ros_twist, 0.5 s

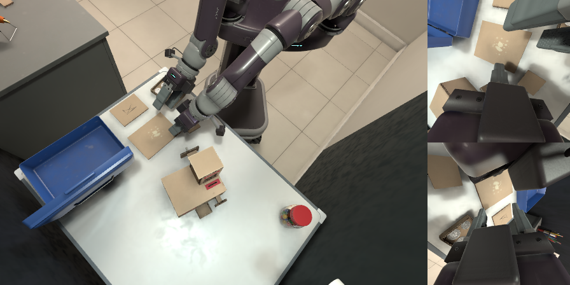R 388 -392 76, 50 -51 -70, 49 -49 72, 58. L 470 -357 57, 13 -55 -82, -73 51 -45, 0. Camera 772 -326 745, -36 13 -93, 2 99 13

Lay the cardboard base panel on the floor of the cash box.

right_twist: {linear: {x: -0.001, y: -0.001, z: -0.024}, angular: {x: 0.00, y: 0.00, z: 0.00}}
right_gripper: {position: 0.058}
left_twist: {linear: {x: 0.000, y: 0.001, z: -0.023}, angular: {x: 0.00, y: 0.00, z: 0.00}}
left_gripper: {position: 0.000}
